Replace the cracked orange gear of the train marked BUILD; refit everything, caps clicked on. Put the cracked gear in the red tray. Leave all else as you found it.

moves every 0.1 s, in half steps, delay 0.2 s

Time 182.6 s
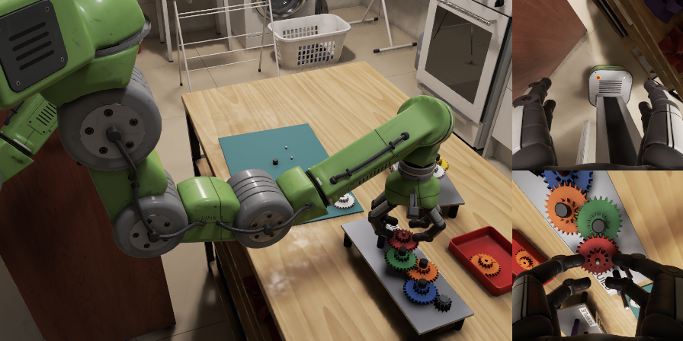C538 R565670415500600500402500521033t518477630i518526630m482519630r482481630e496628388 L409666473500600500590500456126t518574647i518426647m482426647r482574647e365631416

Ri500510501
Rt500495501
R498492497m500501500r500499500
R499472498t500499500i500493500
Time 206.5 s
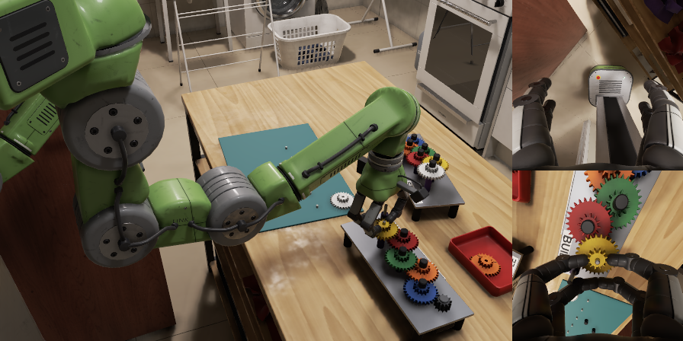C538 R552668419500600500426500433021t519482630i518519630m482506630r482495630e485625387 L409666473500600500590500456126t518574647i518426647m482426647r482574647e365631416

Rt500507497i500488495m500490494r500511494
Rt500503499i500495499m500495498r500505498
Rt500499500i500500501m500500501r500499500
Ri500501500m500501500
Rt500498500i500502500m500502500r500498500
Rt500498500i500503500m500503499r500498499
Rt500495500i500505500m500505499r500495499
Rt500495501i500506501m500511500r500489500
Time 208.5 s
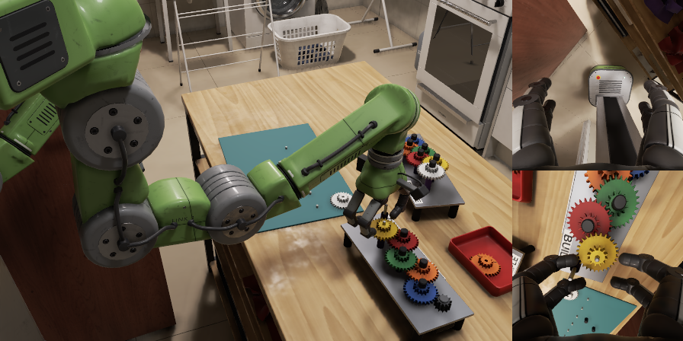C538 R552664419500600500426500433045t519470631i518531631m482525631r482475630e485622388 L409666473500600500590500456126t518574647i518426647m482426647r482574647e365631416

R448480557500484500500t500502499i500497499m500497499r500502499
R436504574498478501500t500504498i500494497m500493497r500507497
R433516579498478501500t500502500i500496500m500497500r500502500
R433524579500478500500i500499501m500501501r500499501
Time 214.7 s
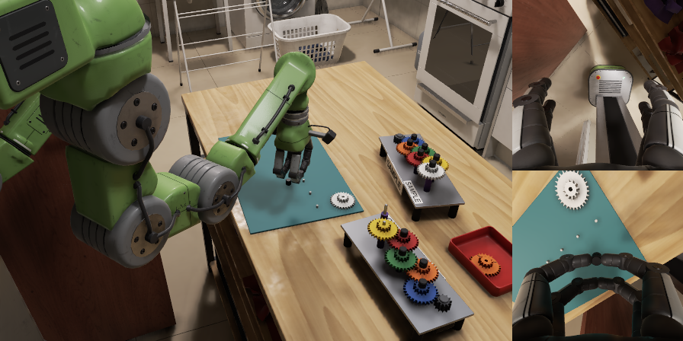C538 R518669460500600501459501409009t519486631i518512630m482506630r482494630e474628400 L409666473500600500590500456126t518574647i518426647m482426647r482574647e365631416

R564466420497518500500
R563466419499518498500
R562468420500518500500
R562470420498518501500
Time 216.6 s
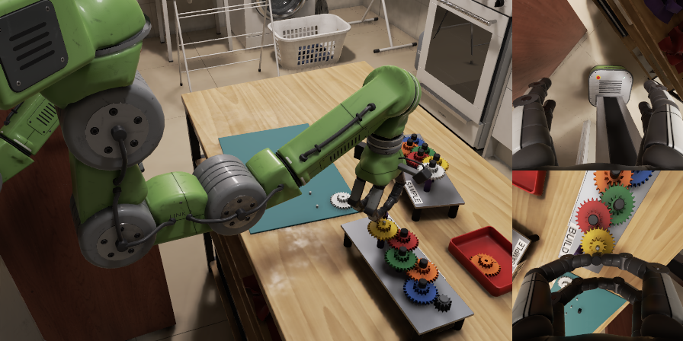C538 R551659420500600500433500426009t519486631i518512630m482506630r482494630e485620388 L409666473500600500590500456126t518574647i518426647m482426647r482574647e365631416

Re499480498
hold
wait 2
R500502497
R502504496
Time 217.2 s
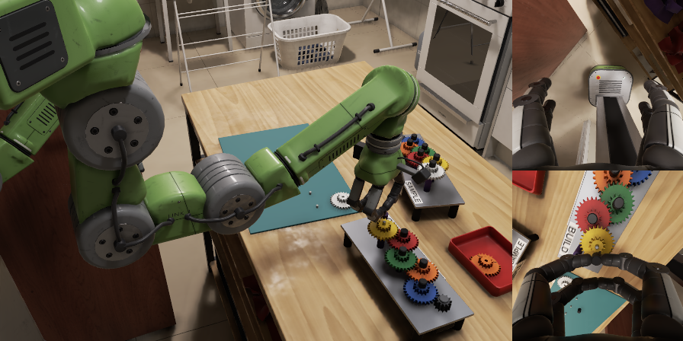C538 R551659420500600500433500426009t519486631i518512630m482506630r482494630e484619388 L409666473500600500590500456126t518574647i518426647m482426647r482574647e365631416

R502506493
R502508493
R501510494
R502508496
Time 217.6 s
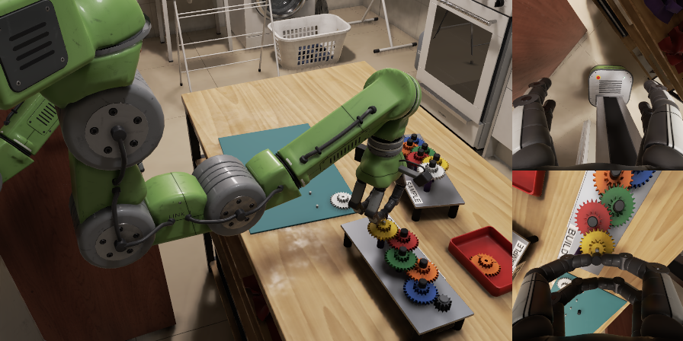C538 R552660419500600500433500426009t519486631i518512630m482506630r482494630e485620387 L409666473500600500590500456126t518574647i518426647m482426647r482574647e365631416

R500508497
R499508498
R499510498
R499508498
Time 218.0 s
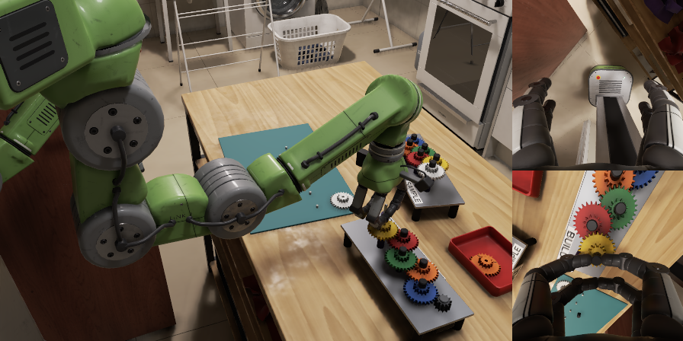C538 R552663419500600500433500426009t519486631i518512630m482506630r482494630e485622387 L409666473500600500590500456126t518574647i518426647m482426647r482574647e365631416

R498506497
hold
Re499482498
hold
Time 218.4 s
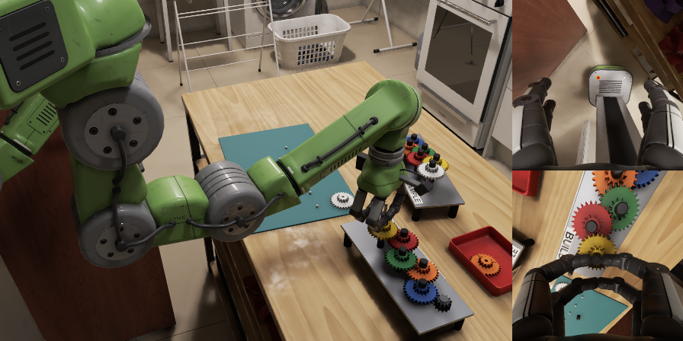C538 R552664418500600500433500426009t519487631i518512630m482506630r482494630e485623387 L409666473500600500590500456126t518574647i518426647m482426647r482574647e365631416

R497500500
Rm500494497r500506497
R497504500t500508496i500488494m500490494r500510494
R497508500t500510495i500485492m500487492r500513492
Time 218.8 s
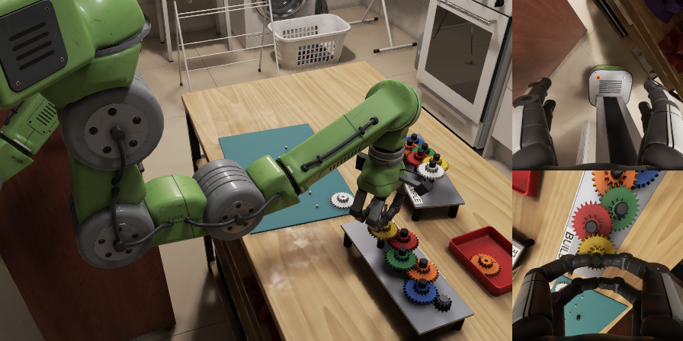C538 R552664418500600500433500426009t519487630i518512630m482506630r482494630e484622387 L409666473500600500590500456126t518574647i518426647m482426647r482574647e365631416

R497512500
R497516500i500484492
R497516500i500485492
hold
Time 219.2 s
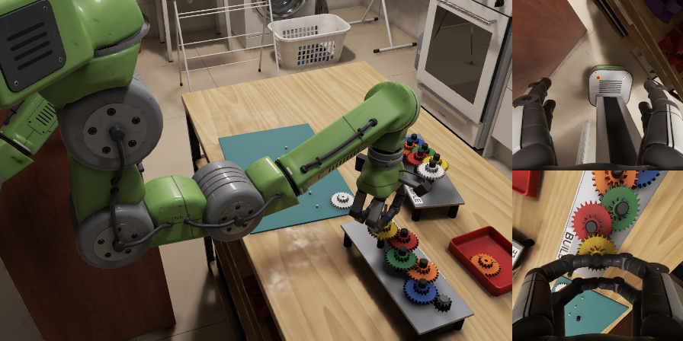C538 R552665419501600500433501426008t519488630i518512630m482506630r482494630e484622387 L409666473500600500590500456126t518574647i518426647m482426647r482574647e365631416

R499508498
R499500498
R497494500
R497492500
R496492498
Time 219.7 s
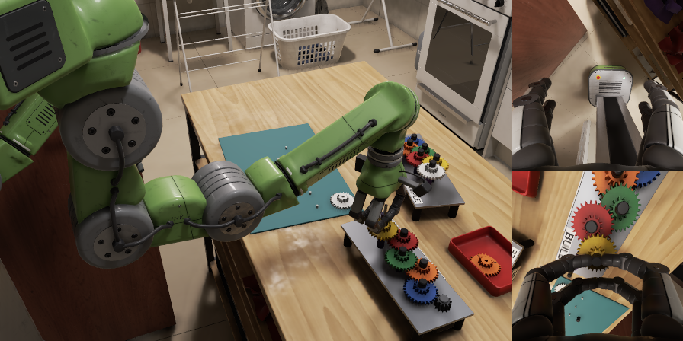C538 R552665419501600500433500426008t519488630i518512630m482506630r482494630e484622387 L409666473500600500590500456126t518574647i518426647m482426647r482574647e365631416

Re502488499
hold
hold
Rt500508495i500487493m500488493r500512493
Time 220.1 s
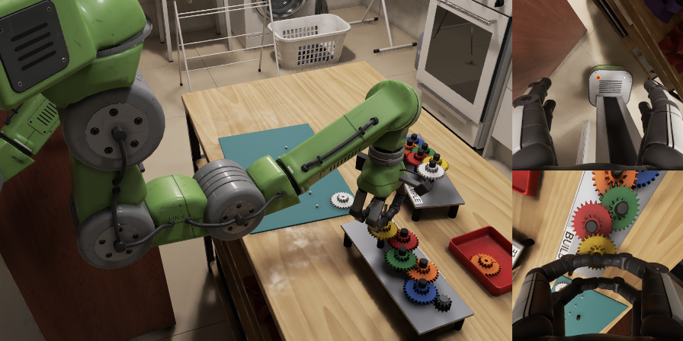C538 R552664419500600500433500426008t519487631i518511630m482506630r482494630e484621387 L409666473500600500590500456126t518574647i518426647m482426647r482574647e365631416

Rt500504498i500494497m500495497r500505497
Rt500499500i500499500m500501500r500499500
Rt500499500i500501500
R497496500t500498500i500502500m500502500r500498500
Rt500498499i500502499m500502499r500498499
Rt500496500i500504499m500505500r500495500
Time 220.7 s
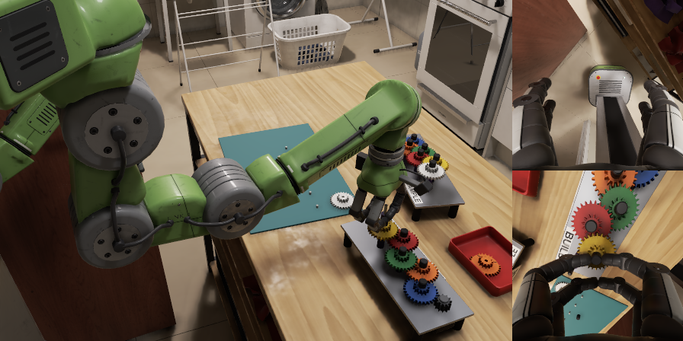C538 R552664419500600500433500426012t519485632i518513631m482508630r482493630e484621387 L409666473500600500590500456126t518574647i518426647m482426647r482574647e365631416

Rt500494499i500507499m500510500r500489500
Rt500497500i500505500m500509501
Rt500500499i500502500
hold
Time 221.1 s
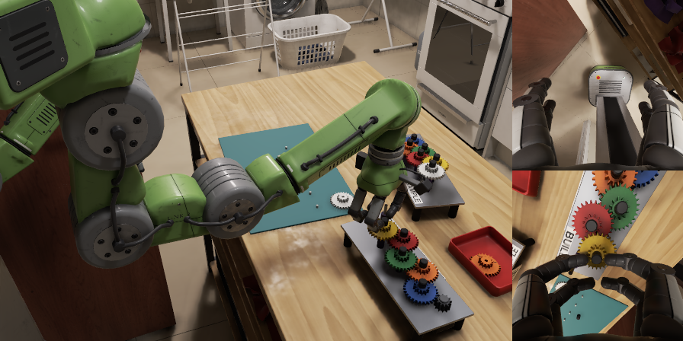C538 R552664419500600500433500426023t519480631i518519630m482515630r482484630e484621387 L409666473500600500590500456126t518574647i518426647m482426647r482574647e365631416

Rt500501500m500502500
R499498498m500501500
R499482498
R497464500t500499500i500502500m500502500r500498500
R493458523500504500500
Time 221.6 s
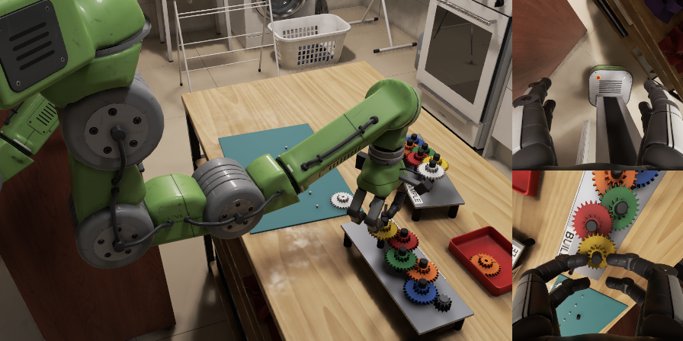C538 R552663419500600500433500426021t519481631i518519630m482518630r482481630e484620387 L409666473500600500590500456126t518574647i518426647m482426647r482574647e365631416

R486466552500510500500
R481484582500516500500t500497500i500503500m500503500r500497500e510486535
R478504597500520500500t500498500i500501500m500501500r500499500e509492544
R477526603500520500500t500496500i500504500m500504500r500496500
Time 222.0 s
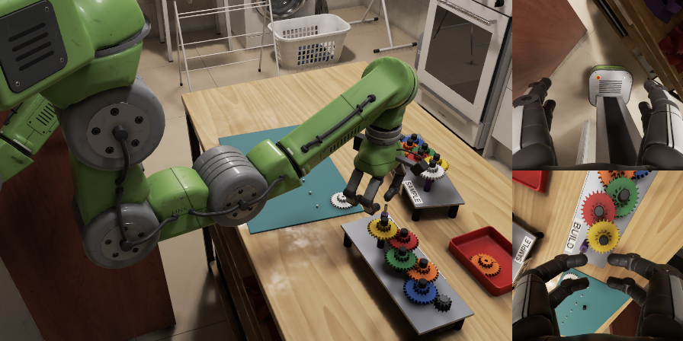C538 R550656428500600500428500430025t519480631i518521630m482521631r482479630e486616391 L409666472500600500590500456126t518574647i518426647m482426647r482574647e365631416

R477542600503520500500t500499500i500501500m500501500r500499500
R477554593503518500500t500497500i500503500m500504500r500497500
R479564586502516499500i500502500r500498500
R481570579502516499500m500502500
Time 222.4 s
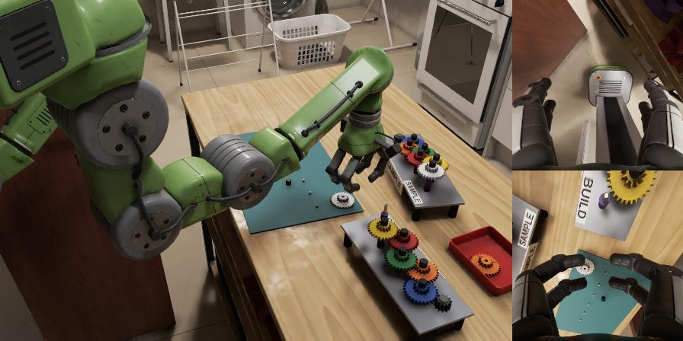C538 R546664449499600499419499441030t519477631i518523631m482523631r482477630e488620401 L409666473500600500590500456126t518574647i518426647m482426647r482574647e365631416

R483570572503514498500
R485558555503512498500
R488542540503508498500
R492522522
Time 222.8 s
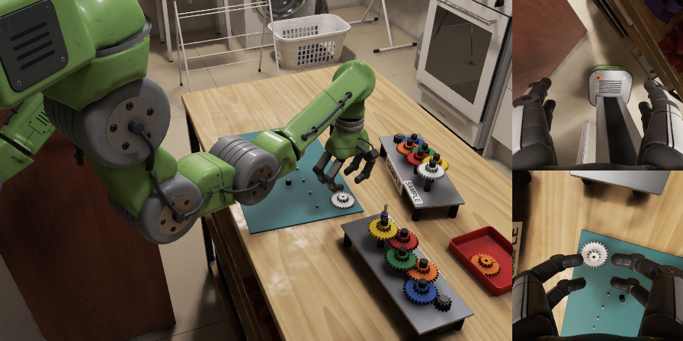C538 R543678464500600499414499450034t519475631i518525631m482525631r482475630e489625410 L409666473500600500590500456126t518574647i518426647m482426647r482574647e365631416

R498506507503502500500
R499500498
hold
hold
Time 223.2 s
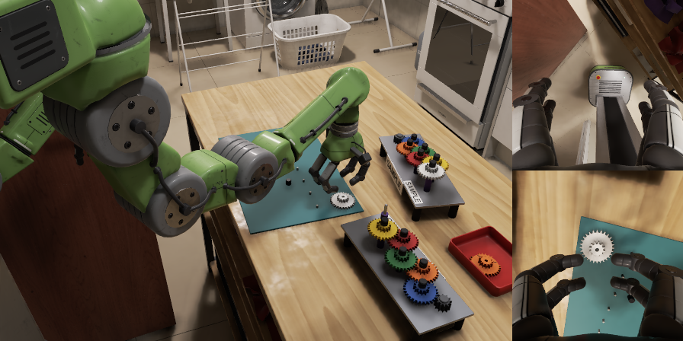C538 R542681467499600500412499452034t519475631i518525631m482525631r482475630e490626411 L409666473500600500590500456126t518574647i518426647m482426647r482574647e365631416

hold
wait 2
R500498497
hold
hold
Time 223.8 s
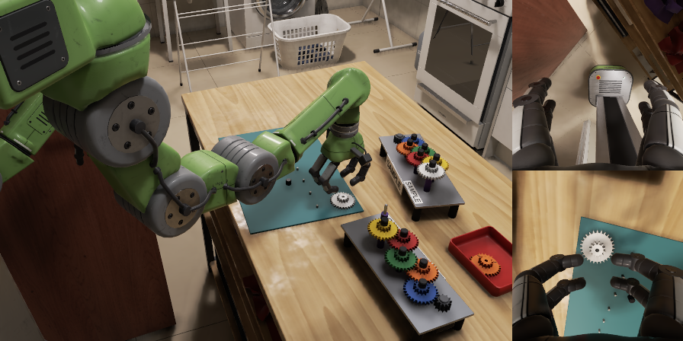C538 R542681467500600500413500452034t519475631i518525631m482525631r482475630e490626411 L409666473500600500590500456126t518574647i518426647m482426647r482574647e365631416

hold
R497516500
R497534500
R497542500
R497536500t500504500i500497500m500497500r500503500
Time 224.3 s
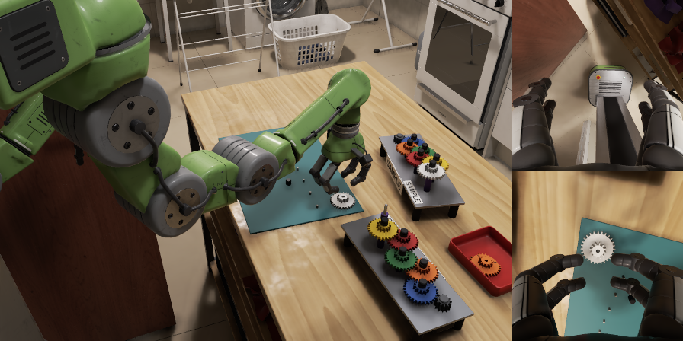C538 R542684467500600500413500452034t519475631i518525631m482525631r482475630e490627411 L409666473500600500590500456126t518574647i518426647m482426647r482574647e365631416

R497524500t500506500i500495500m500495500r500505500
R498512497i500495500m500495500
Ri500495500m500495500r500505500
Ri500500501m500495500r500505500
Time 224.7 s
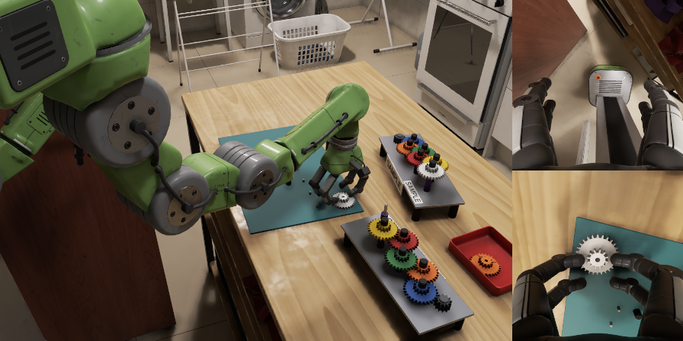C538 R542690467500600500413500452026t519479630i518522630m482522631r482478630e489629411 L409666473500600500590500456126t518574647i518426647m482426647r482574647e365631416

Rt500497500i500501500m500495500r500505500
Rm500495500r500505500
Rm500495500r500505500
Rm500495500r500505500
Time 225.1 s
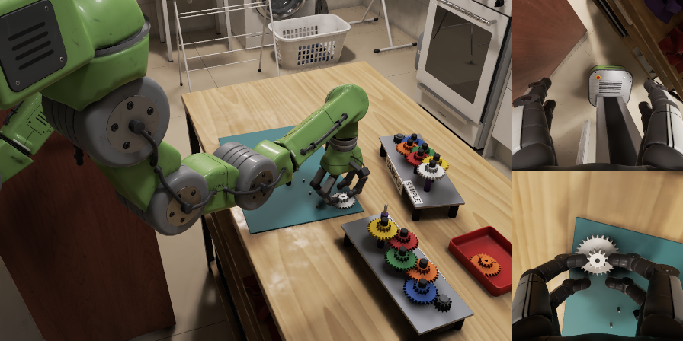C538 R542690467500600500413500452025t519480630i518521630m482517631r482484630e489629411 L409666473500600500590500456126t518574647i518426647m482426647r482574647e365631416

Rm500495500r500505500
Rm500495500r500505500
Rm500495500r500505500
Rm500495500r500505500
